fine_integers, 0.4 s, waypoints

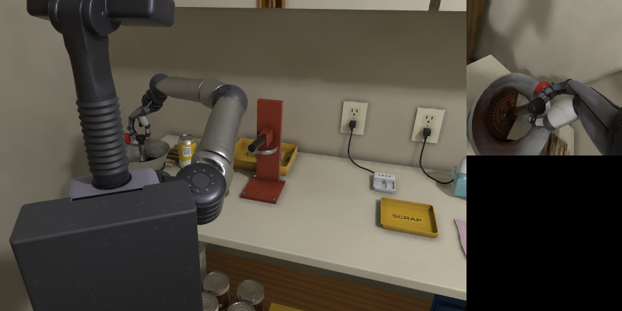R 611 -76 185, -1 -2 -100, 69 72 -2, 34, tips 14 16 105, 21 63 105, 6 63 105, -8 36 47. Base. Camera -572 -48 671, 86 -25 -44, -29 -96 -2
61091,-7623,18518,-11671,-29152,302,3400,1415,1624,10465,2096,6269,10530,587,6300,10537,-834,3565,4688,0,0,0

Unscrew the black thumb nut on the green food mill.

61033,-7393,18571,-24191,-20042,107,3422,1317,1546,10464,1996,6267,10530,584,6263,10527,-828,3358,5487,-8,6,-1
